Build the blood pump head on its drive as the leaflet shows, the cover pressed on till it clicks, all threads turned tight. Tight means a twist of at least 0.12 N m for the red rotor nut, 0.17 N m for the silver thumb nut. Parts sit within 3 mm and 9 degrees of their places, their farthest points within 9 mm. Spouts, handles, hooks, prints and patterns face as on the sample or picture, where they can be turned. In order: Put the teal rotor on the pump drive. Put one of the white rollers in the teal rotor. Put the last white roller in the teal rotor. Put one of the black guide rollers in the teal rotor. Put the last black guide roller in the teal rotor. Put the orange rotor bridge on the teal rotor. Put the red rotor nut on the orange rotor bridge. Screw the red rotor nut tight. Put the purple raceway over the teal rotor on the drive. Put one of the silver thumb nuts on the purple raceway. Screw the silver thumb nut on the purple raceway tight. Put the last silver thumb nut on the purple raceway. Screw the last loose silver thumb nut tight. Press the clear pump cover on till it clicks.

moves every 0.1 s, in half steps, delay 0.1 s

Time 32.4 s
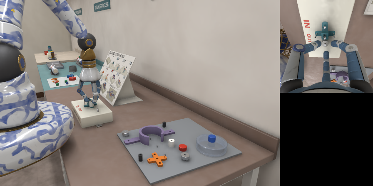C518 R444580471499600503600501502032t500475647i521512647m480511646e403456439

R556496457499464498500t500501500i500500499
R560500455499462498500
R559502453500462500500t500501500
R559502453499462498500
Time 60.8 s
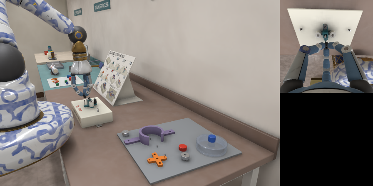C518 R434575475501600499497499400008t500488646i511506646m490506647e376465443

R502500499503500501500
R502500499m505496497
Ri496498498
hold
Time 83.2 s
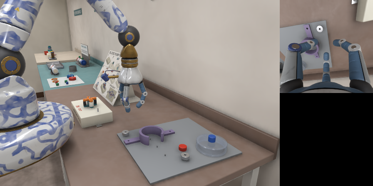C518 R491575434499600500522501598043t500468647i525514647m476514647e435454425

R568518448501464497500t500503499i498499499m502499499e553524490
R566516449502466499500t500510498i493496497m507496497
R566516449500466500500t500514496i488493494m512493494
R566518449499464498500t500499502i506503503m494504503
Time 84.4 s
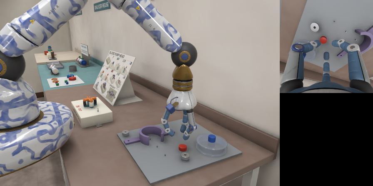C518 R531587403500600500449500586036t500473647i523513647m477513646e468473409

R504506498
hold
hold
R499520503e506512508
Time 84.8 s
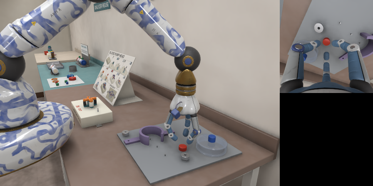C518 R533590402500600500446500584036t500473647i523513647m477513646e470475408

R500540504e516524509
R502542504e517526507
R500530500
hold
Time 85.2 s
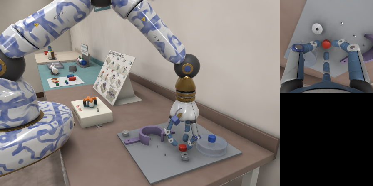C518 R533596403500600500446500584036t500473647i523513647m477513646e472479409

R498504501
R500500500
R500500500
Rt500503500i498499500m502499500
Rt500505500i496498500m504497500
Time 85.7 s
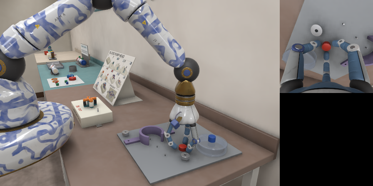C518 R533598403500600500446501584036t500473647i523513647m477513646e473480409

Rt500505500
Rt500505500i496498500m504497500
Rt500505500i496497500m504498500
Rt500505500i496497500m504498500
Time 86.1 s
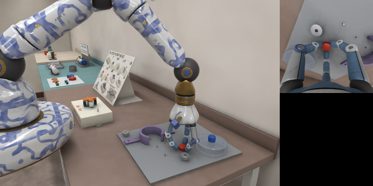C518 R533598403500600500446501584027t500479647i519511647m481511646e473480409

Rt500501500i499500500m501500500
Rt500503498i495497497m505497497
Rt500506496i491495495m509495495
Rt500508496i490494495m510494495
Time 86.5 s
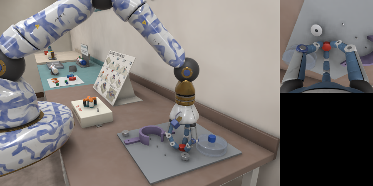C518 R533598403500600500446501584024t500481647i518510647m483510647e473480409

R500498500i491495496m508495496
R500486500
R498470501500498500500
R487454509500492500500
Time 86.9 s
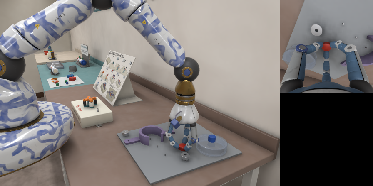C518 R533597403500600500447501584022t500482646i517510646m484510646e473479409

R476446519500482500500
R459454533501472502500
R447470541501466502500
R441482547500462500500
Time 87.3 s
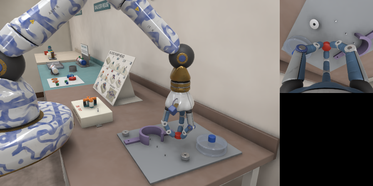C518 R528587406500600500437500577022t500482646i516510646m483510646e466471409

R439486548500462500500
R438488549499462503500
R438488549499462503500e463472515
R439488548501460502500e462474513
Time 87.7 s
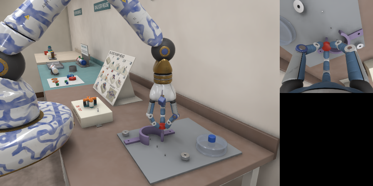C518 R515584416501600500418501557022t500482646i516510646m483510646e458463411

R438488549501460502500
R439488548500462500500
R439488548500462500500
R439488548501462502500
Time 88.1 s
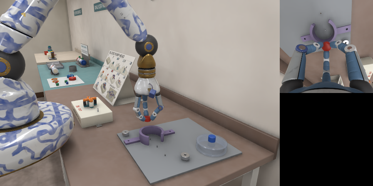C518 R502581427501600500405501532022t500482646i516510646m483510646e450458414

R439488548501462502500
R439488548500462500500
R439488548500462500500
R439488548499462503500
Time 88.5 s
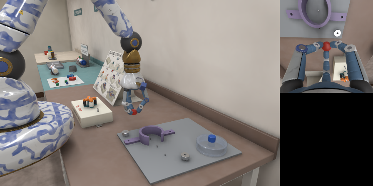C518 R490579437501600500400501504022t500482646i516510646m483510646e442454415

R439488548499462503500
R440488550501462502500
R439488548501462502500
R441488547500462500500
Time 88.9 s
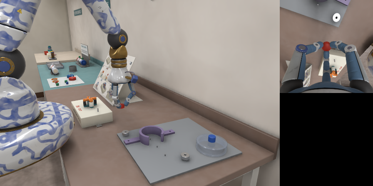C518 R477577447500600500403500476022t500482646i516510646m483510646e436451416

R439488548500462500500
R438488549501460502500
R439488548501462502500e474494511
R439488548501462502500i492494496m508494496
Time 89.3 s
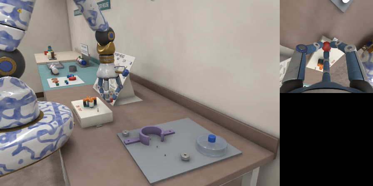C518 R464574457501600500413500450022t500482646i516510646m483510646e430449417

R438488549500462500500
R439488548500462500500
R439488548501460502500
R439492548501462502500
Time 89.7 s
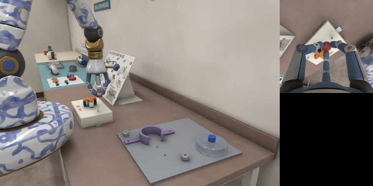C518 R451572468501600500431500428022t500482646i517509646m483509646e425448419

R443500546501462502500
R459516533500470500500
R477528517500480500500
R490522507501490502500e515510512
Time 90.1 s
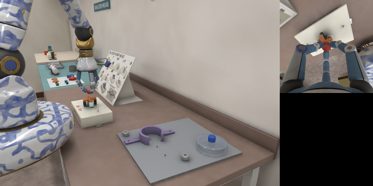C518 R440572477500600500452500412022t500482646i517509646m483509646e424450423

Re514506501
hold
hold
R501502502
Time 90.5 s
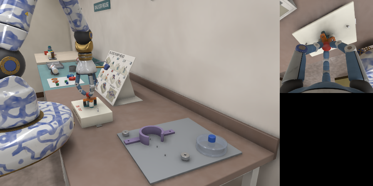C518 R439575478500600500456500410022t500482646i517509646m483509646e426451425

R502504504
R502506504e511504503
R501508502e514504501
R500506500e510504502
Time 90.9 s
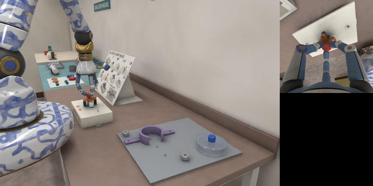C518 R439576478500600500456500410022t500482646i517509646m483509646e427452426

R500506500
R500506500
R500506500
hold
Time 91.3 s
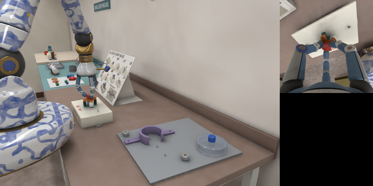C518 R439577478500600500456500410022t500482646i517509646m483509646e429452426

hold
R500500500500546500500
R500500500500594500500
R500500500499614498500
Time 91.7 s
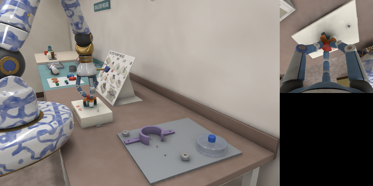C518 R439577478500600500445500417021t500482646i517509646m483509646e428452427

R500500500499614498500
R500500500500616500500
R500500500500616500500i490496495
R502500499500616500500
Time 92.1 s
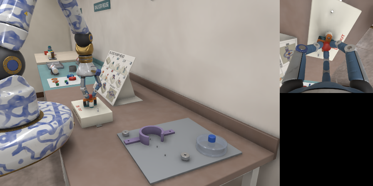C518 R439577478500600500401500484021t500482646i517509646m484509646e423452429

R500500500500614500500e471500513
R500500500500614500500
R500500500499614498500
R500500500500616500500
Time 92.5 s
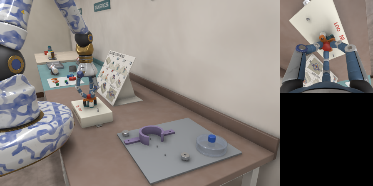C518 R439577478500600500422500563021t500482646i517509646m484509646e418452431

R500500500500614500500
R500500500500614500500
R500500500500616500500
R500500500500616500500
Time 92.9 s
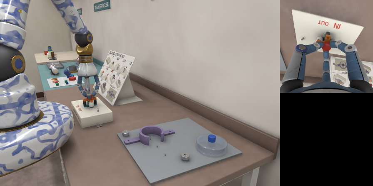C518 R439577478500600500494500600021t500482646i517509646m484509646e413452433

R500500500500614500500e468506512
R500500500500616500500
R500500500500614500500
R502500499500614500500
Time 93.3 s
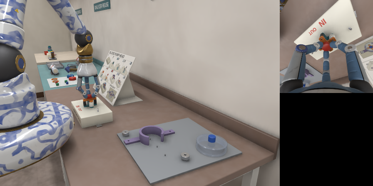C518 R439577478500600500571500571021t500482646i517510646m483509646e407453435

R502500499500614500500
R500500500499616498500
R502498499499614498500e461512516
R502498499500614500500i491495496m508496496
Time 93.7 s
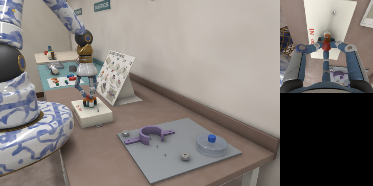C518 R439578478500600500600500495021t500481646i517509646m483509646e402455438

R500500500502616499500
R502500499502614499500
R500500500500616500500
R502500499500614500500e455526522
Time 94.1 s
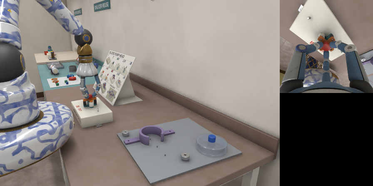C518 R439577478500600501563501422022t500481646i517509646m483509646e394457441

R502498499500616500500
R500498500499616498500
R502500499500616500500
R502500499500616500500
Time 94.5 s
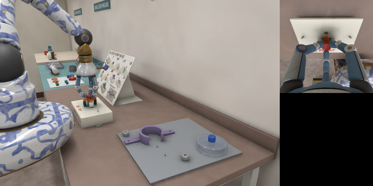C518 R439577478500600500485500401021t500481646i516509646m483509646e385463445

R502500499500608500500
R500500500500566500500
R500500500500526500500i492495497m509494496
hold
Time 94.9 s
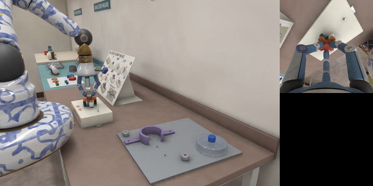C518 R439577478500600500424500434021t500482646i516509646m483510646e379468448

hold
Rt500505498i493496497m506496497
Rt500502499i498499499m502499499
Rt500499500i501500500m499500500
Rt500499500i501501500m499501500
Rt500498500i502501500m498501500
Rt500498500
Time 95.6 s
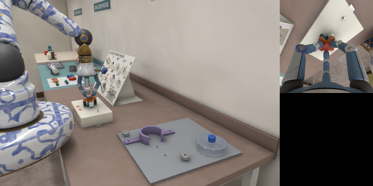C518 R439578478500600500423500436026t500480646i519511646m481511646e379468449

hold
Rt500498500
hold
R500498500i501501500
R500498500500492500500t500499500m499501500
R499498498500454500500
R501500497498412501500
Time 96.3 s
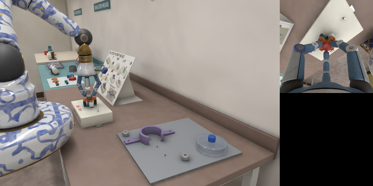C518 R439577478500600500427500432030t500477646i520512647m480511646e379468448

R502498499498388501500e535472484
R501498502500384500500
R500500500500384500500
R501500497500384500500
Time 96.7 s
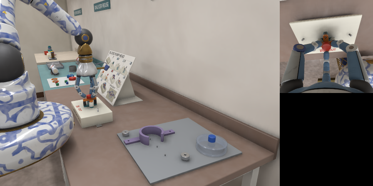C518 R439577478500600500496500400031t500477646i520512647m480512646e386463445

R502498499500384500500
R500498500500386500500e535480481
R500500500500386500500
R500500500501384502500
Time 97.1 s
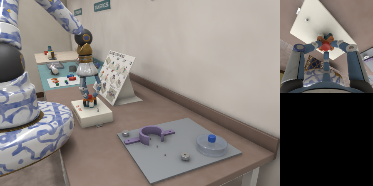C518 R439577478501600500572500431031t500477646i520512647m480512646e394458441

R500498500501384502500
R500498500500386500500e529488487
R499500498500386500500
R499500498498386501500
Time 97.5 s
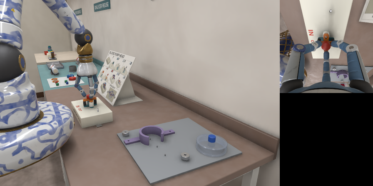C518 R439577478500600500600500507031t500477646i520512647m480512646e401454437

R502500499498384501500
R500500500500384500500
R500498500501384502500
R500498500500386500500e522496491
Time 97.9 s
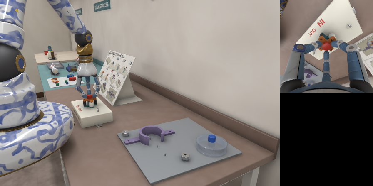C518 R439577478500600500561500579031t500477646i520512647m480512646e408453435

R500500500500386500500
R498500501500384500500
R502500499500386500500
R502498499500384500500
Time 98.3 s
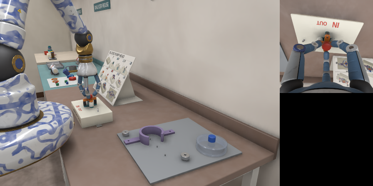C518 R439577478500600500483500599031t500477646i520512647m480512646e413452432

R500500500498384501500
R500500500498386501500e517500493
R500500500500386500500
R499498498500386500500
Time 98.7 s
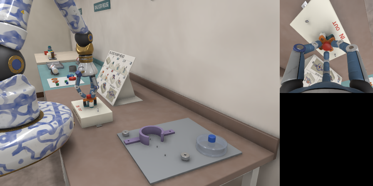C518 R439577478500600500415500553031t500477646i520512647m480512646e418452430

R499498498500386500500
R500500500500384500500
R500500500500386500500
R500500500500386500500
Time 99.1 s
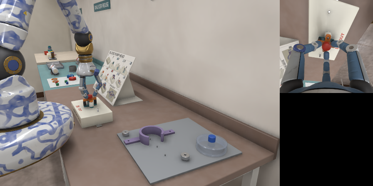C518 R439577478501600500404500472031t500477646i520512647m480512646e423452428

R500500500498386501500e521502493
R500500500499394503500t500502500i498498500m502499500
R500502500501432502500t500504500i496497500m503498500
R502502499502482499500m503498500
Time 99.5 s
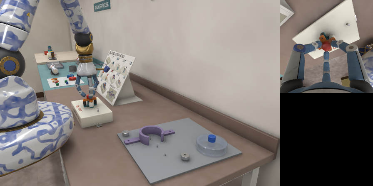C518 R439577478500600500451500413029t500478646i520511647m480512646e428452427

R499502498500542500500t500504500i496498500m503498500
R499500498500590500500t500499500i495498500m499500500
R500500500500612500500t500501500i498500500m501499500
R500500500500616500500t500504498i495497497m505497498
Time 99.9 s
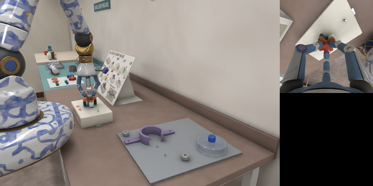C518 R439577478500600500423500436024t500479647i516509647m481511647e427452427

R500500500500616500500t500508497i491495495m510494496e471498513
R500500500500616500500t500508497i490495495
R500500500499616498500m509493495
R500500500499616498500
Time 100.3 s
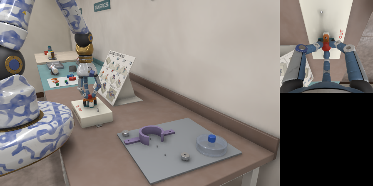C518 R439577478500600500401500515021t500481646i516508646m483511646e421452429

R500500500500616500500
R500500500500616500500
R502500499500616500500i489497495
R502500499500614500500e473504512
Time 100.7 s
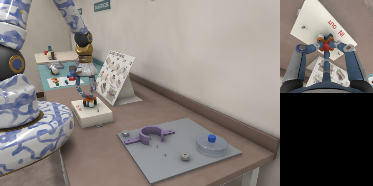C518 R439577478500600500446500584021t500482646i516508646m483511646e417452431

R502500499500614500500
R502500499500616500500
R502500499500614500500
R502500499500614500500
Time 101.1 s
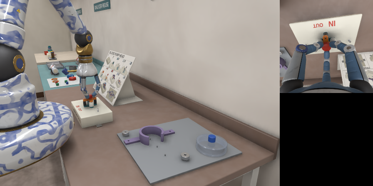C518 R439577478500600500526500597021t500482646i516509646m484511646e411452433

R502500499500616500500
R502500499500616500500e465508516
R501500497500616500500i490497495m507494496
R501500497499614498500
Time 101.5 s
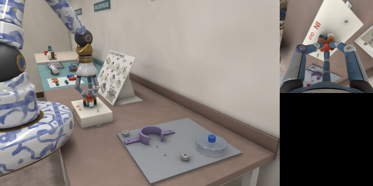C518 R439577478500600501589500545021t500481646i516508646m484511646e406453436

R501500497498614501500
R501500497500614500500i488497495m507494497
R501500497500614500500
R498500496500616500500
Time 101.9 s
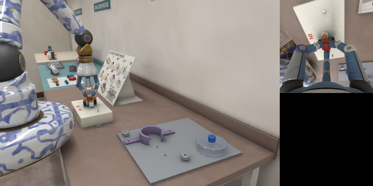C518 R439578478500600501594500465021t500481646i516508646m483511646e399455439

R498502496498616501500e456522519
R498500496498616501500
R498500496500614500500
R498502496500616500500
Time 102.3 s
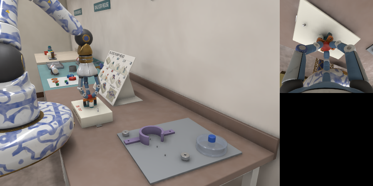C518 R439577478500600500537500407021t500481646i516509646m483511646e391459442

R496502497498616501500i490497496m508494496
R497500499498616501500
R497500499500614500500e454536524
R497502499500608500500
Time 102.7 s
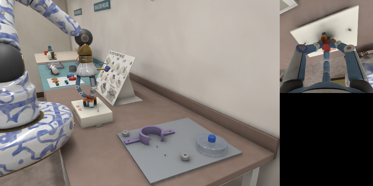C518 R439577478500600500455500411021t500481646i516509646m483510646e384464446

R497502499498568501500
R497502499498526501500
hold
hold
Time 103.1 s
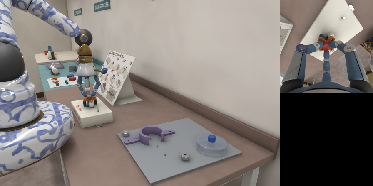C518 R439578478500600500422500437021t500481646i516509646m483510646e378469449

R497498499t501505498i492498497m506496497
R497498499500490500500t500502499i497499499m502499499
R497498499500454500500t500499500i501500500m499500500
R497498499498414501500t500499500i501501500m499501500
R500500500498392501500t500498500i501501500m498501500
